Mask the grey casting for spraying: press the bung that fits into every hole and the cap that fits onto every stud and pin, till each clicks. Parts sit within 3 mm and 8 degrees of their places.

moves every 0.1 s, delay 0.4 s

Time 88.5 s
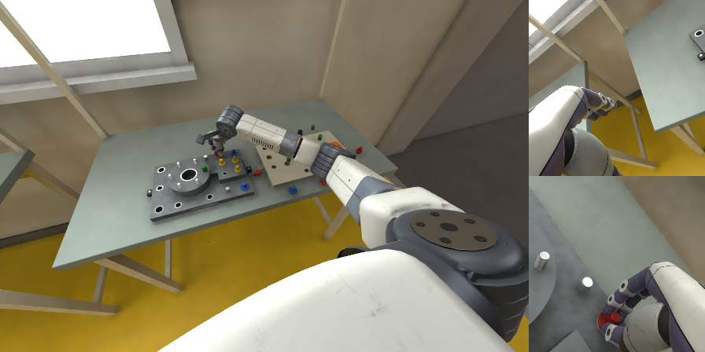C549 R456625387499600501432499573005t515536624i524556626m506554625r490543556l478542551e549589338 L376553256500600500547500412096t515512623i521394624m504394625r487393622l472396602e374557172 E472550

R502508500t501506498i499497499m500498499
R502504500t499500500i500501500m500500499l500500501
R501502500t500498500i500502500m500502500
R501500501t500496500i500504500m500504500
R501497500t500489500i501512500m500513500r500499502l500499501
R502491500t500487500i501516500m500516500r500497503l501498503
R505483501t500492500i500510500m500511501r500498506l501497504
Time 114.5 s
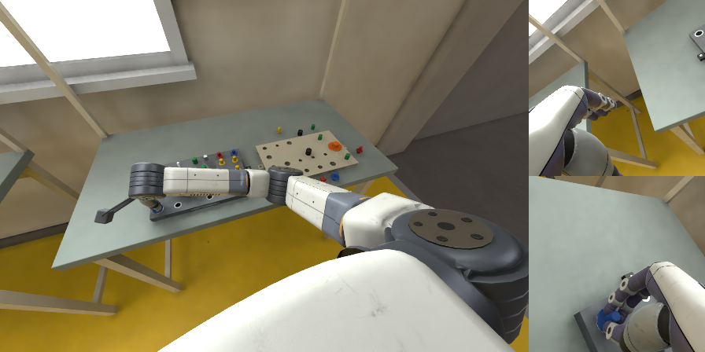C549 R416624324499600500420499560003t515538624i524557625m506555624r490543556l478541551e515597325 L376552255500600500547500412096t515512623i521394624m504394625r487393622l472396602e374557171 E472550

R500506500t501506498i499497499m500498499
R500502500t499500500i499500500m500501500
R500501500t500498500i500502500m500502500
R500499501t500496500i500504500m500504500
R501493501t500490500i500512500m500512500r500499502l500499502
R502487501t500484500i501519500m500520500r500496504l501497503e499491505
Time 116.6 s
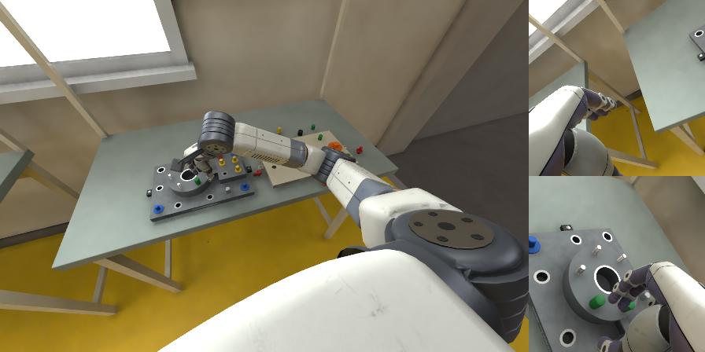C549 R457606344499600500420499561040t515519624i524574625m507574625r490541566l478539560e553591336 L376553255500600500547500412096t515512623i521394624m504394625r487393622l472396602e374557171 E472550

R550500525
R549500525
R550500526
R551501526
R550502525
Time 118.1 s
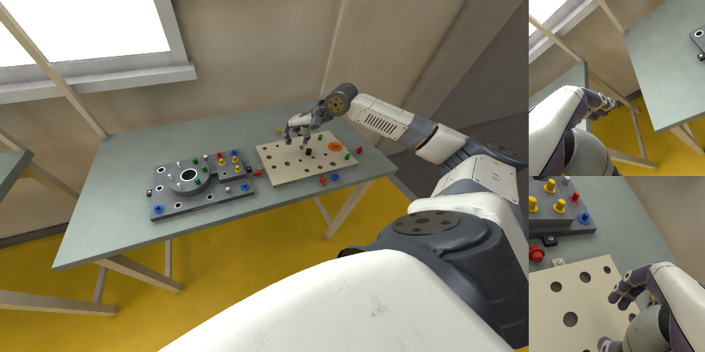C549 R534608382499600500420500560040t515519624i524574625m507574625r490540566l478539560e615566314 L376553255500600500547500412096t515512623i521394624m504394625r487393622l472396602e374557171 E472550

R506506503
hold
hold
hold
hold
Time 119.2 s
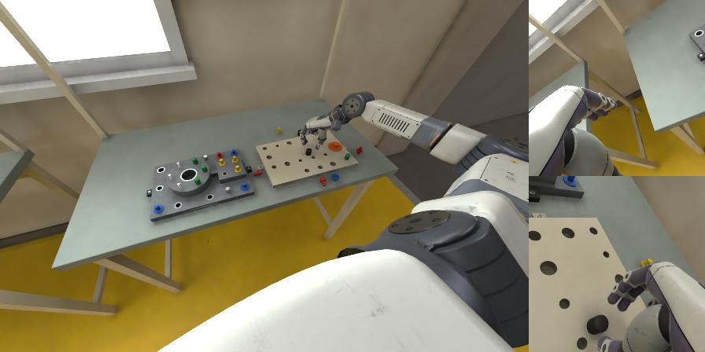C549 R549618390500600500420500560036t515521624i524572626m507571625r490540566l478539560e618563311 L376553255500600500547500412096t515512623i521394624m504394625r487393622l472396602e374557171 E472550

R500503500t500505500i500493500m500495500
Rt500505500i500494500m500495500
Rt500501499i499498499m500499499
Rt501509497i499496498m499497498r500500499l501500499
Rt502516495i498493497m499493497r500500497l501500497
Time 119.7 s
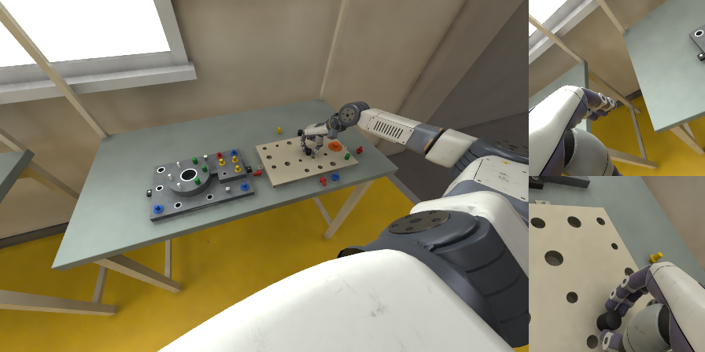C549 R549624390500600500420500560020t515528625i524563626m507563626r490540566l478539560e617565312 L376553255500600500547500412096t515512623i521394624m504394625r487393622l472396602e374557171 E472550

Rt503521493i498490496m499491496
Rt503519494r500500497l501500497
Rr500500497l501501497
Ri498490497r500500497
R499497500t502519494r500500497l500500498
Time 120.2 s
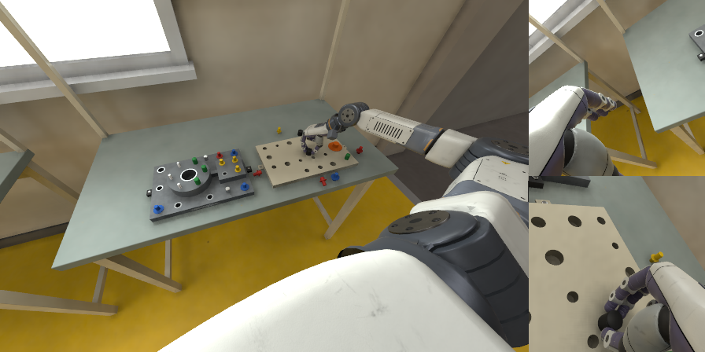C549 R549624390500600500420500560016t515530624i524561625m506561625r490540564l479539558e617565312 L376553255500600500547500412096t515512623i521394624m504394625r487393622l472396602e374557171 E472550

R499492499r500500497l500500498
R494485496
R487479491
R476477485500499500500r499501498l500501499
R465480479
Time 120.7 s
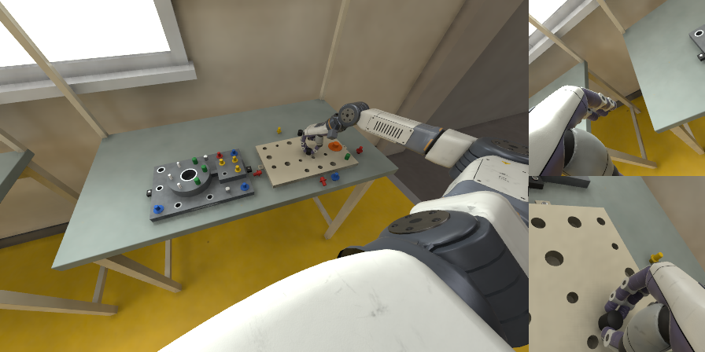C549 R549623390500600500420500560015t515531624i523561625m505561625r490540559l479539554e617565312 L376553255500600500547500412096t515512623i521394624m504394625r487393622l472396602e374557171 E472550

R458486474500498500500
R455491472r500502499l500501499
R454493471499498500500
R454495472
R454496471500498500500
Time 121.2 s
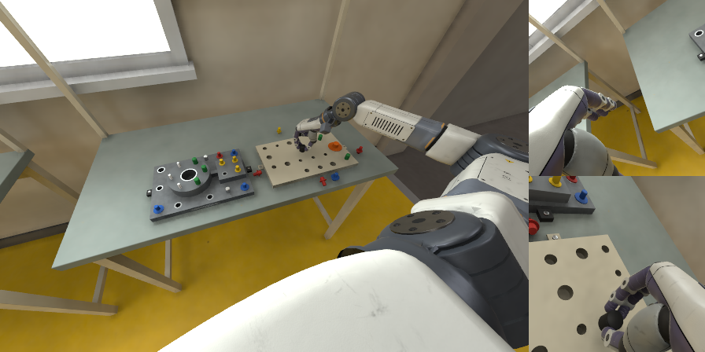C549 R538614383500600500420500560015t514531624i523561625m505561625r490541557l479541552e617564312 L376553255500600500547500412096t515512623i521394624m504394625r487393622l472396602e374557171 E472550

R454497471500498500500
R454497471500498500500
R454498472500498500500
R454498471500498500500
R453498471
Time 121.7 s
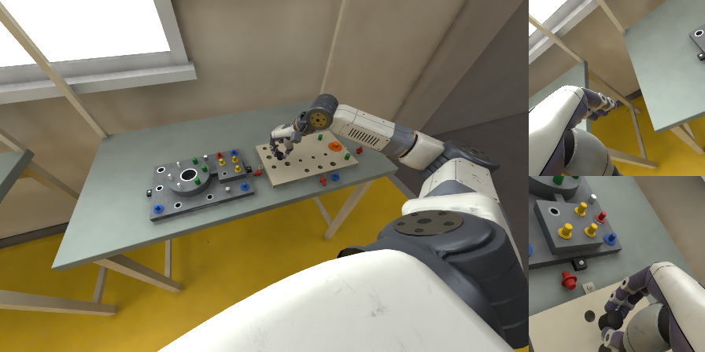C549 R514611369500600500418500557015t514531624i523561625m505561625r490542556l478541551e609573318 L376553255500600500547500412096t515512623i521394624m504394625r487393622l472396602e374557171 E472550

R454499472500498500500e458517517
R454500472
R458501473
R463503476500499500500
R473505483t501518494i498489496m501492497
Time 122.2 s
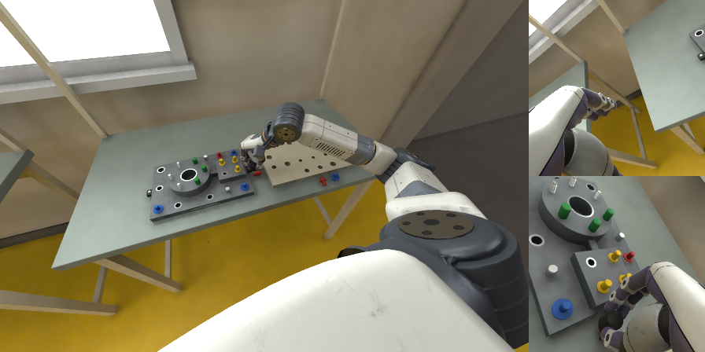C549 R491610354500600500416500555015t514531624i523561625m505561625r490542556l478541551e591585327 L376553255500600500547500412096t515512623i521394624m504394625r487393622l472396602e374557171 E472550

R482506489
R491505494
R496503497
hold
hold
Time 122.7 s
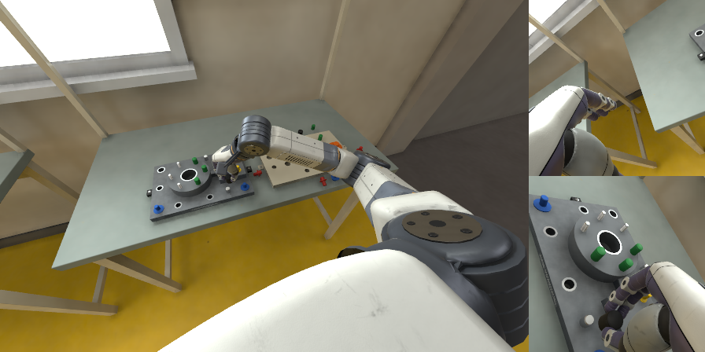C549 R472611343500600500415500553015t514531624i523560625m506561625r490542556l478541551e572592333 L376553255500600500547500412096t515512623i521394624m504394625r487393622l472396602e374557171 E472550

hold
R500509501t504522492i498488495m499489495
R499516501t504523492i498487496
R499517500
R499511500t505524491
R500507500m499489495
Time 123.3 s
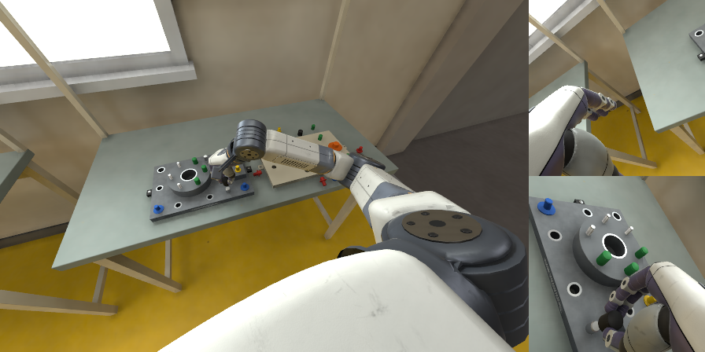C549 R471612341500600500415500553015t513531624i523560625m507561625r490542556l478541551e569594333 L376553255500600500547500412096t515512623i521394624m504394625r487393622l472396602e374557171 E472550

R500507500
R501512500
R501516499
R501518500
R500517500
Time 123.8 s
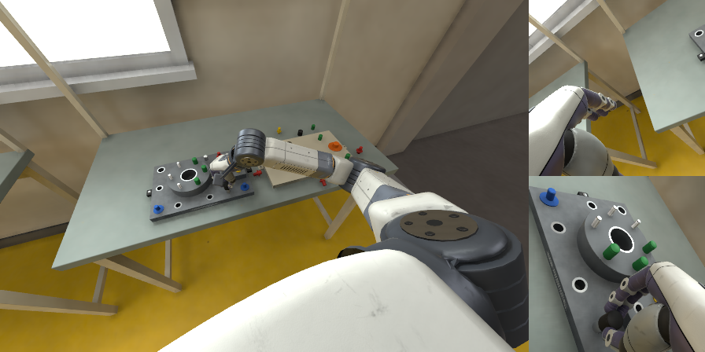C549 R470619342500600500415500553014t513531624i524560626m506561625r490543556l478541551e570596331 L376553255500600500547500412096t515512623i521394624m504394625r487393622l472396602e374557171 E472550

R501512500
hold
hold
hold
R501509500
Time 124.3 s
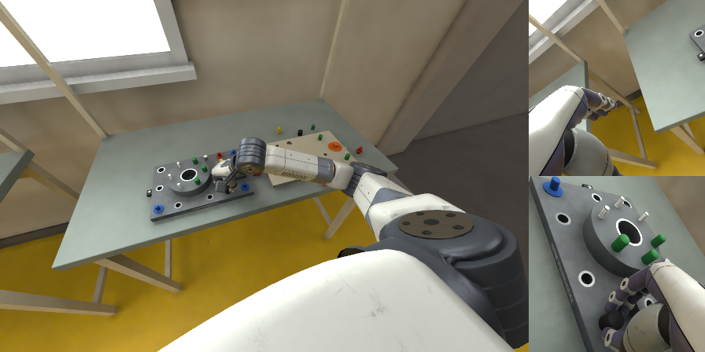C549 R470624342499600501415499553014t514531624i524560626m506561624r490543556l478541551e571599329 L376553255500600500547500412096t515512623i521394624m504394625r487393622l472396602e374557171 E472550

R501507500t502512497i499493498m500495499
R501504500t500499500i500499500m500499500
R501501500t500498500i500502500m500502500
R500500500t500496500i499504500m500504500
R501496500t500493500i500510499m500508500r500499502l500499501
R501490500i500510499m500508500r500497503l501497503
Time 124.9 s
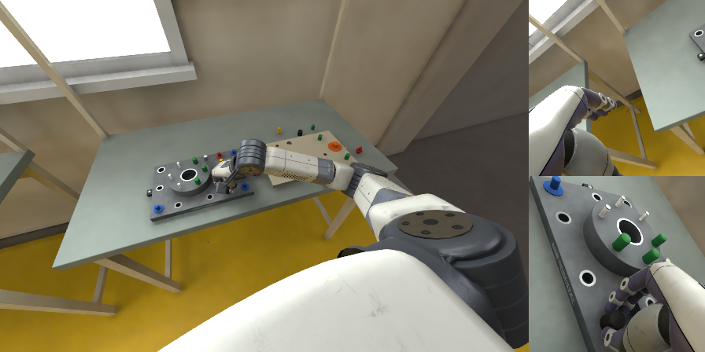C549 R470625342499600501415499553014t514531624i524560626m506561624r490542556l478541551e572599329 L376553256500600500547500412096t515512623i521394624m504394625r487393622l472396602e374557172 E472550

R505482501t501498501i500506500m500504501r500498506l501498505
R511476502i500501500r500499504
R524476504r500500503l500500502
R539480508i500499500r500500502l500500502
R549487509r500500502
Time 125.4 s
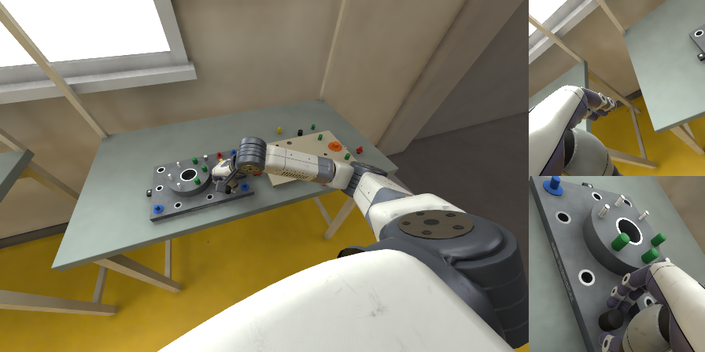C549 R471623341500600500415500553031t514523624i524569625m506569625r490541558l478540552e571598329 L376552255500600500547500412096t515512623i521394624m504394625r487393622l472396602e374557171 E472550

R553493509r500500502l500500502
R554497509r500500502e559467479
R554499510r500500502l501500502
R553499510
R553500509
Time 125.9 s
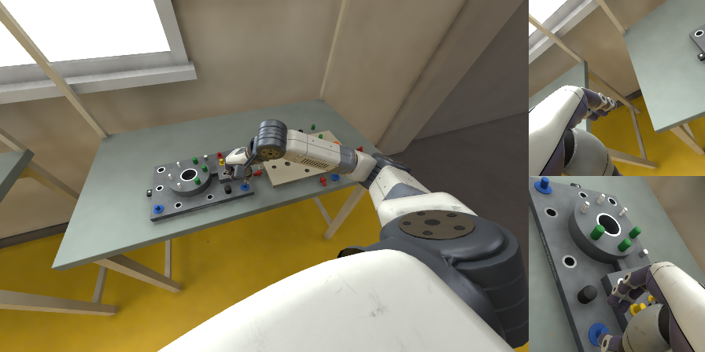C549 R485613344500600500415500553031t515524625i524570625m506570626r490540563l478539557e585590328 L376553255500600500547500412096t515512623i521394624m504394625r487393622l472396602e374557171 E472550

R553500510
R552501510
R553501510
R553502509
R553502510e509443471
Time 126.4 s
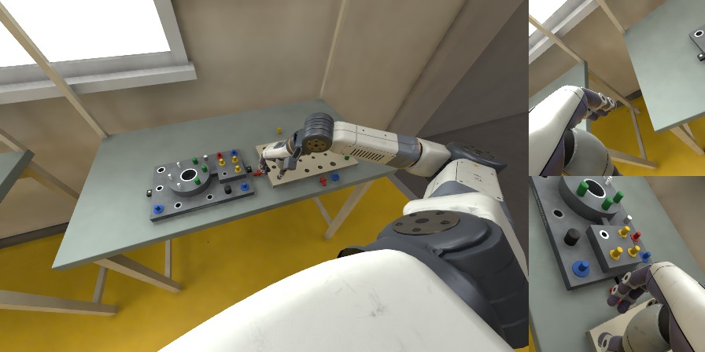C549 R512612349500600500415500553031t515524625i524570625m506570626r490540566l479539559e613569315 L376553255500600500547500412096t515512623i521394624m504394625r487393622l472396602e374557171 E472550

R554502511
R553503511
R554505510
R549506508
R542507507
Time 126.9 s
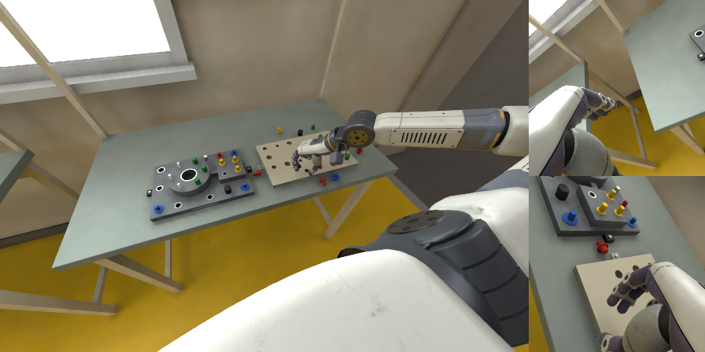C549 R539613354500600500415500553031t515524625i524570625m506570626r490540566l479539560e624536299 L376553255500600500547500412096t515512623i521394624m504394625r487393622l472396602e374557171 E472550

R531509505
R520509504
R511507502
hold
hold
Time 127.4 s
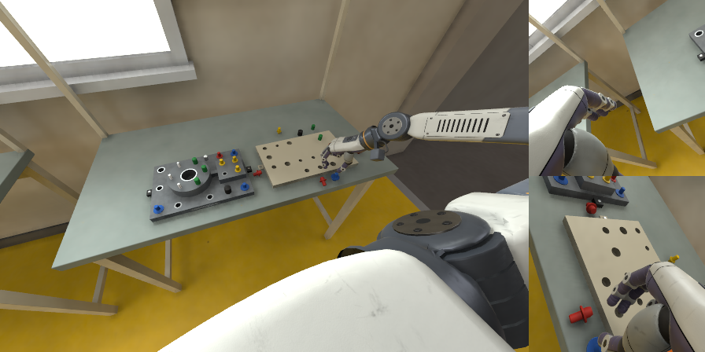C549 R565615358500600500415500553031t515524625i524570625m506570626r490540566l479539560e627528289 L376553255500600500547500412096t515512623i521394624m504394625r487393622l472396602e374557171 E472550

hold
R499510500t500507500i500495500m500494500
R499518501
R500521501t500506500i500495500m500494500
R501517500t500506500i500495500m500494500
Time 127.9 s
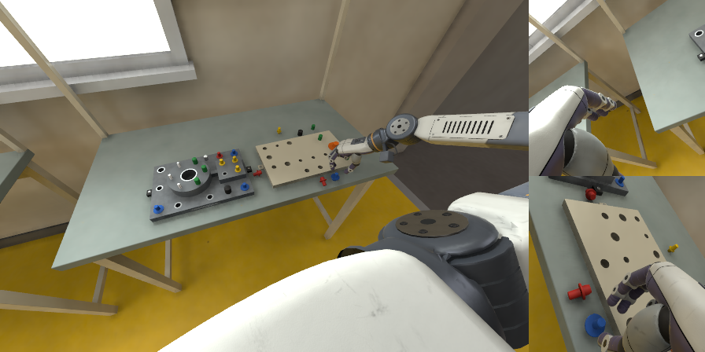C549 R571618359500600500415500553031t515524625i524570625m506570626r490540566l479539560e628529287 L376553255500600500547500412096t515512623i521394624m504394625r487393622l472396602e374557171 E472550

R500512499t500506500i500495500m500494500
R499507499t500506500i500495500m500494500
R500503500i500495500
Rt500503499i500499500m500498499
Rt500507497i499498499m500497498r500500499l500500499
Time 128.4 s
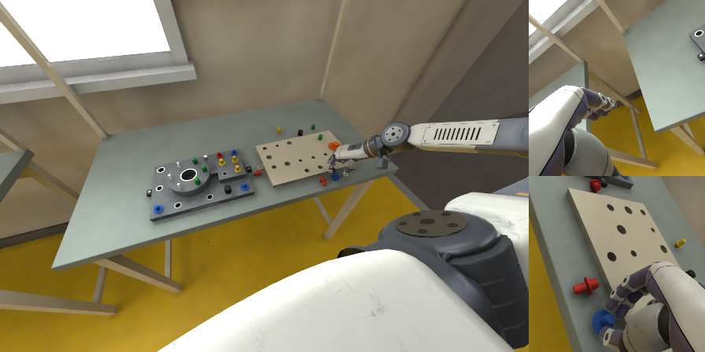C550 R571625359500600500415500553016t515532625i524564625m506562626r490540566l479539560e628533290 L376553255500600500547500412096t515512623i521394624m504394625r487393622l472396602e374557171 E472550

Rt500510496i499497498m500496497r500500497l500500497
Rt500509497m500496498l501500497
Rt501511496i499496498m500495497r500500497
Rt500508497i499497499m500496498r500500497l501501497
hold
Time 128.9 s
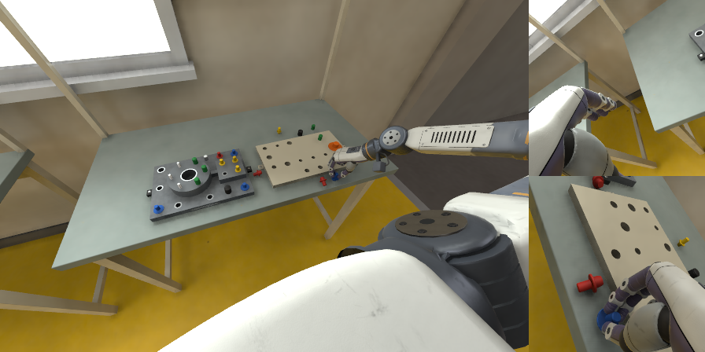C549 R571627359500600500415500553006t516537624i523559625m506557625r490540565l479539559e628533291 L376553255500600500547500412096t515512623i521394624m504394625r487393622l472396602e374557171 E472550

Rr500500497l500500498
R499497500i500496499r500500497l500500498
R499491500
R497481500
R493471501r500501498l500501499
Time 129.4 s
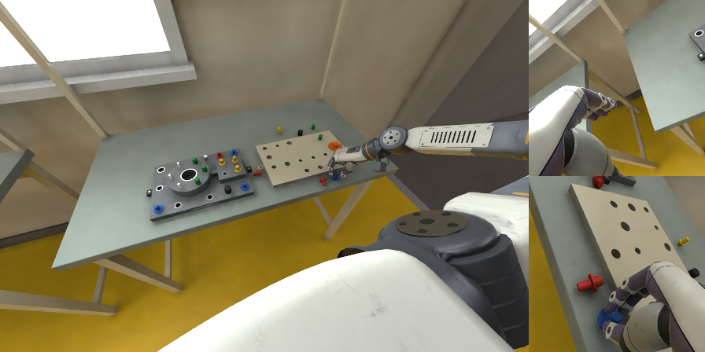C549 R571627359500600500415500553005t516538624i523559625m506557625r490540561l479540554e628533291 L376553255500600500547500412096t515512623i521394624m504394625r487393622l472396602e374557171 E472550

R483465501
R471462501
R459466502i499497499r499502499l500501499
R451475502500501500500
R446484503
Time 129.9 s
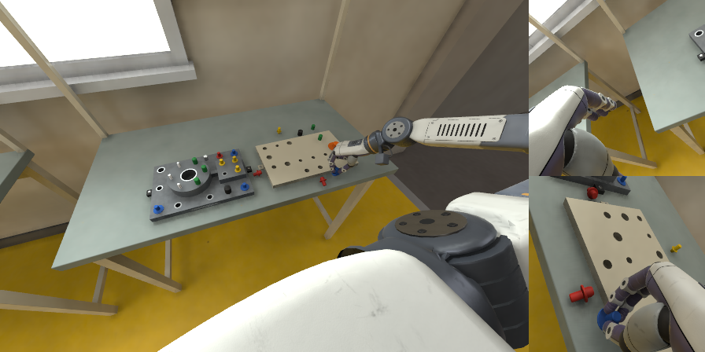C549 R568618360500600500415500553005t515538624i524558625m506557625r491540557l479540552e628531289 L376553255500600500547500412096t515512623i521394624m504394625r487393622l472396602e374557171 E472550

R443490502
R443493503
R443495503500501501500
R444496504500502501500
R443496503
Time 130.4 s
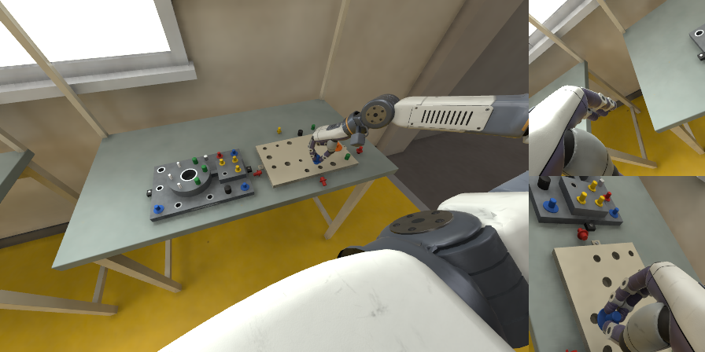C549 R546605361501600500416500554005t515538624i524559625m506557625r490542556l478541551e625531295 L376553255500600500547500412096t515512623i521394624m504394625r487393622l472396602e374557171 E472550

R441497503500501500500
R441498502
R441498502500501500500
R442499502
R442499502501501500500
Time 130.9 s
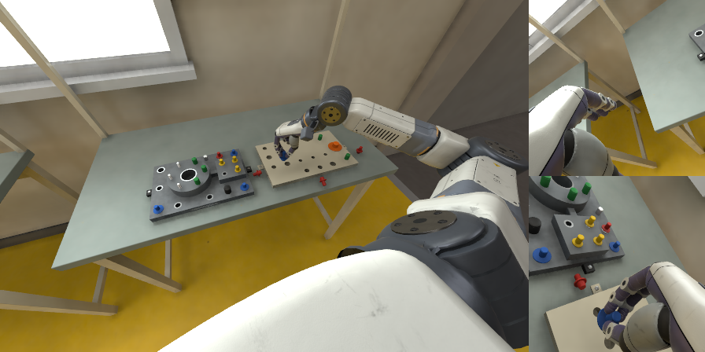C550 R517602362499600500417500555005t515538624i524559625m506557625r490542556l478541551e614568314 L376552255500600500547500412096t515512623i521394624m504394625r487393622l472396602e374557171 E472550

R443500502
R443500502
R444500502500501500500t500509497i499496498m500495498r500501500
R443500503t500511496i499495498
R443501503t500512496m500494498
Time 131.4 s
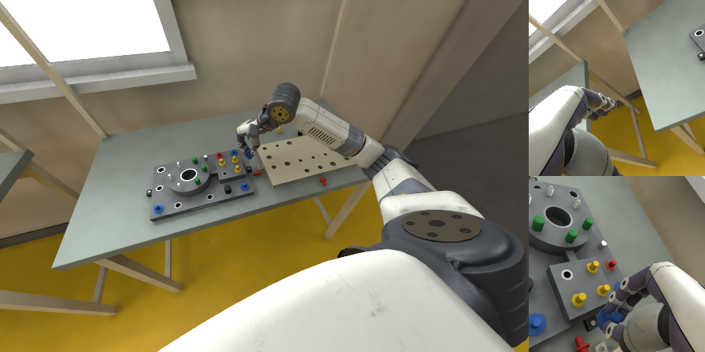C549 R487602363500600500418500557005t515538624i523559625m506557625r490542556l478541551e584586331 L376553255500600500547500412096t515512623i521394624m504394625r487393622l472396602e374556171 E472550

R443502502501501501500
R443502502
R443503502501501500500
R443504503500501500500
R443505503
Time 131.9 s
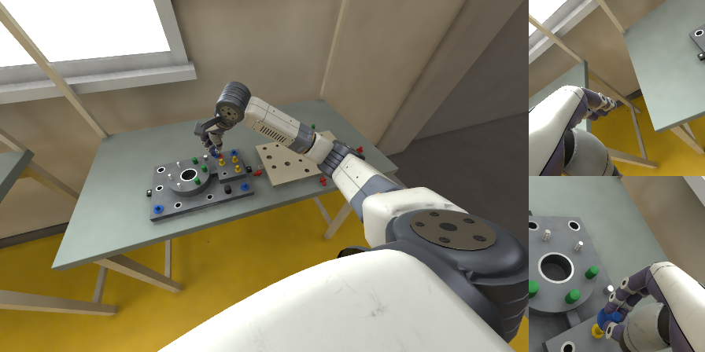C549 R458602365500600499418501558005t515538624i523558624m506557625r490543556l478541551e555588338 L376553255500600500547500412096t515512623i521394624m504394625r487393622l472396602e374556171 E472550

R444507503501501501500
R445510503501501501500
R446516503
R451521503e457483484
R461524502501501501500e467482488
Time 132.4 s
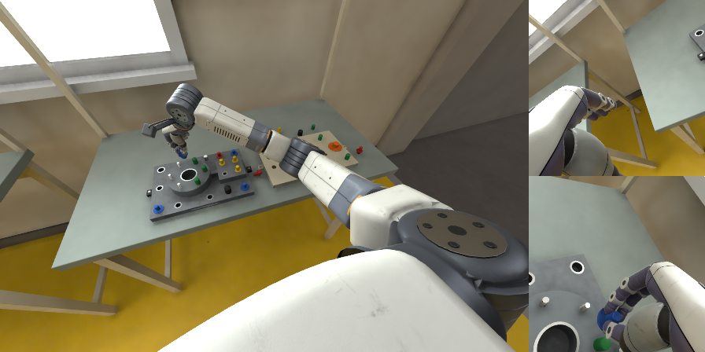C549 R429604366501600499419501559005t515538624i523558624m506557625r490543556l478541551e527584337 L376553255500600500547500412096t515512623i521394624m504394625r487393622l472396602e374556171 E472550

R473522502e478485491
R486518502e487492495
R494512502
hold
hold
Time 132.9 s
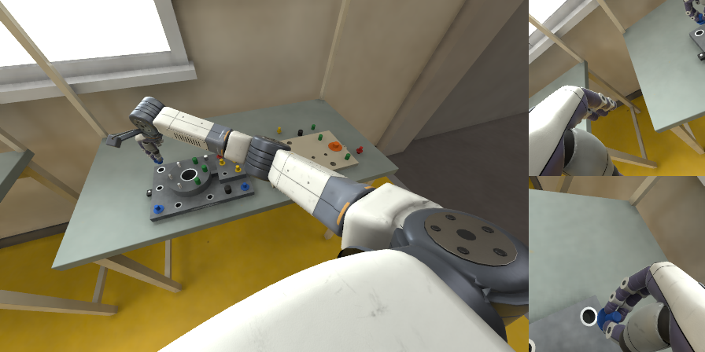C549 R405613367501600500420501560005t515538624i523558624m506557625r490543556l478541551e504576329 L376553255500600500547500412096t515512623i521394624m504394625r487393622l472396602e374556171 E472550

hold
R501506500
R501511499e502501502
R501512500e502499502
R501508501t501512496m499493497e501498502
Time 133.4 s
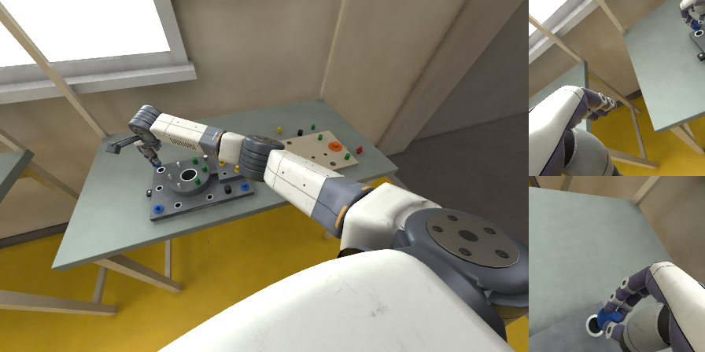C549 R402617367500600500420500560005t515538624i523558624m506557625r490543556l478541551e500574327 L376553255500600500547500412096t515512623i521394624m504394625r487393622l472396602e374557171 E472550

R501507500e500500501
R500508499e500499501
R500509500t500507498i500497500m500496498e499499501
R500510500e499499501
R500513500t500509497i500497499m500496498e498501500
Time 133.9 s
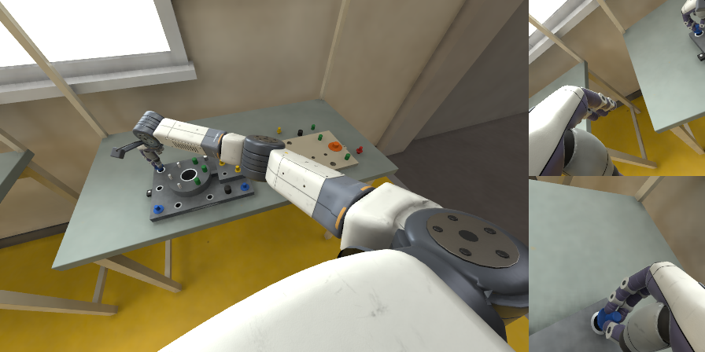C549 R402622367500600500420500560004t515538624i523558624m506557625r490543556l478541551e501574328 L376553255500600500547500412096t515512623i521394624m504394625r487393622l472396602e374557171 E472550

R500514501t500511497i499497499m500495498e499501499
R500513501t501513496i499496499
hold
Rt501513495i499495498
Rm500494497
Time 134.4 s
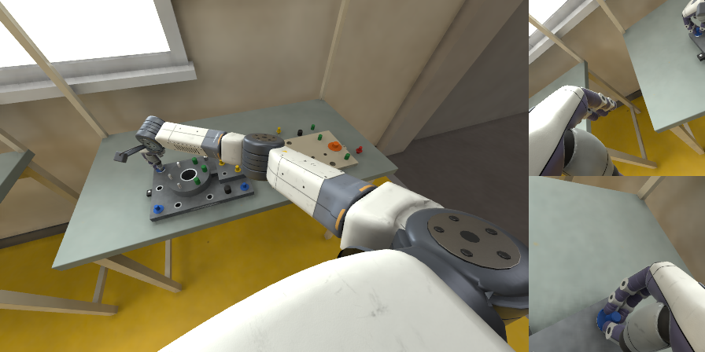C549 R402625367499600501420499560004t515538624i524558625m506556624r490543556l478541551e501573329 L376552255500600500547500412096t515512623i521394624m504394625r487393622l472396602e374557171 E472550

hold
R500507501t501507498i499498499m500497499
R500504501t500500501i500500501m500500501
R500501501t500498500i500502500m500502500
R500500500t500496500i500504500m500505500
R500496500t500489499i500512500m500512500r500499502l500499501e501494503
R501490501t500488500i500514500m500513500r500498504l501497503
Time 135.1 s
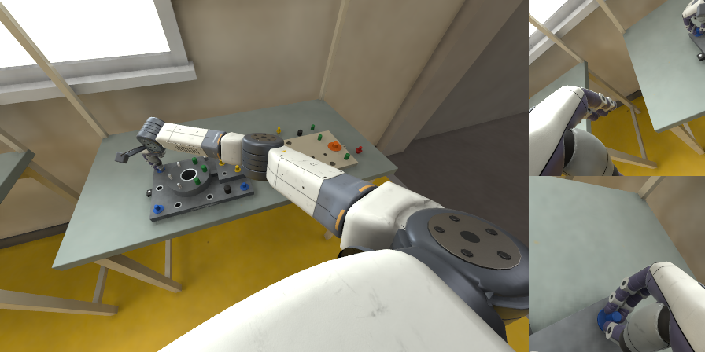C549 R402625368499600501420499560005t515538624i523558625m506556625r490543556l478541551e501573329 L376552255500600500547500412096t515512623i521394624m504394625r487393622l472396602e374557172 E472550

R505482503t500492500i500508500m500507500r500499503l500498505
R512475506i500500501r500499506l500499503
R525474514499501500500m501499501l500500502
R539480521499502500500r500499505l501500502
R548489526500503500500r500500502
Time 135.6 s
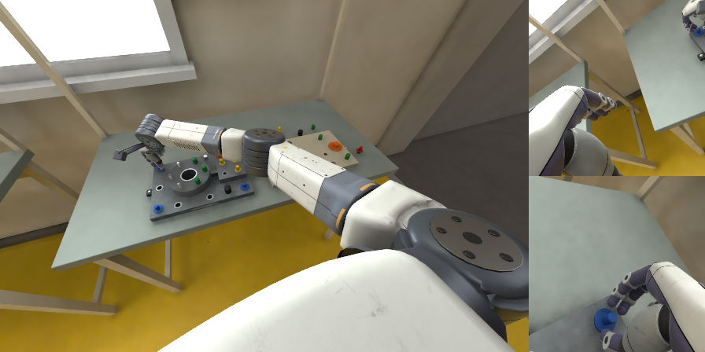C549 R403622367500600500420500560029t515526624i524571625m506569625r490541559l479539553e502571329 L376552255500600500547500412096t515512623i521394624m504394625r487393622l472396602e374556171 E472550

R551495528500503500500r500500502l501500502
R551498528499503499500r500500501l500500502e546500515
R551499528499503499500e544500512
R552499529500503500500l500500501e545500510
R551501527500503500500e542501507
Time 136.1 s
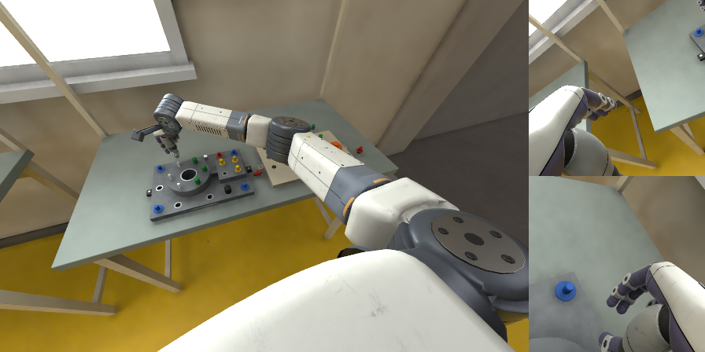C549 R419613377499600501422499563030t515524624i524569626m507569626r490540565l479539557e516569338 L376552255500600500547500412096t515512623i521394624m504394625r487393622l472396602e374557171 E472550

R552500529500504500500e541499505
R551500528499504500500e538499503
R552500528500504500500e538499501
R551500528500504499500
R551500528500504499500
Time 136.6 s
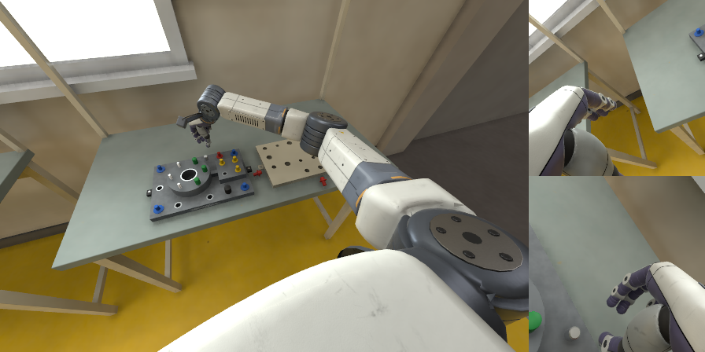C549 R446613391500600500426499567030t515524624i524569626m507569626r490540566l479539559e539570344 L376553255500600500547500412096t515512623i521394624m504394625r487393622l472396602e374557171 E472550

R551501528500504500500
R552501528500504500500
R552501528500504500500
R551502528500503500500e523497496
R551502528500503500500e521495496
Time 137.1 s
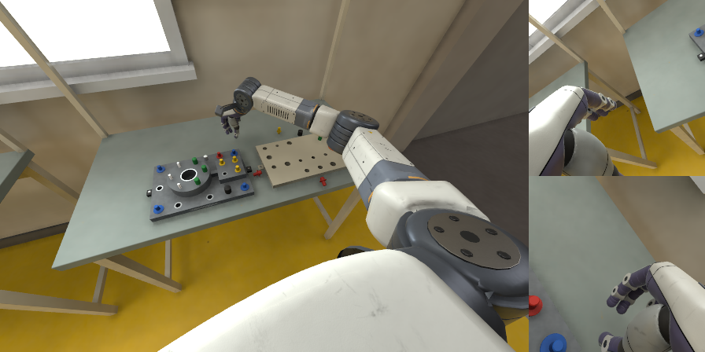C549 R472613405500600500431500572030t515524624i524569626m507569626r490540566l479539559e558569345 L376553255500600500547500412096t515512623i521394624m504394625r487393622l472396602e374557171 E472550

R552503529500503500500
R551504528500503500500
R548506526500503500500
R541507523500503500500
R531509517
